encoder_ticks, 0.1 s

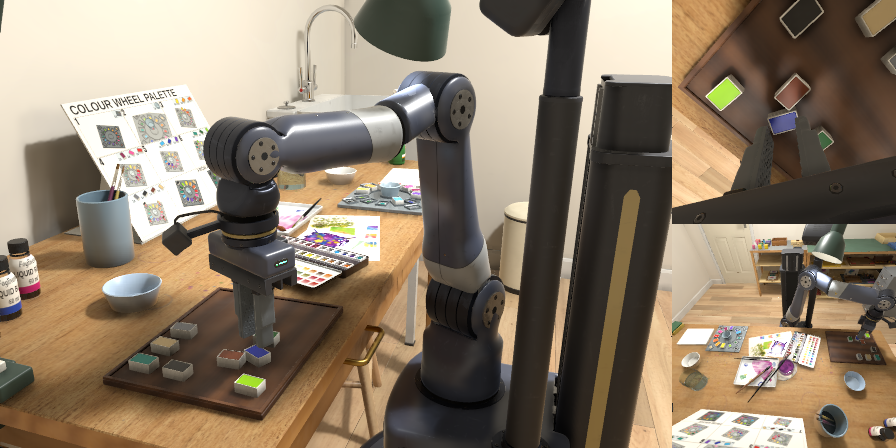R joints -63 23 65 0 93 -1, 260 401 49, -1 -1 -100, 90 -43 0, 24. Torso joints 128. Base. Camera -57 970 402, 33 -89 -32, -94 -35 -1
1327,2306,2790,2049,3103,2033,24,128,0,0,2048

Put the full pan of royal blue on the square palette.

1327,2306,2791,2049,3103,2034,24,128,0,0,2048
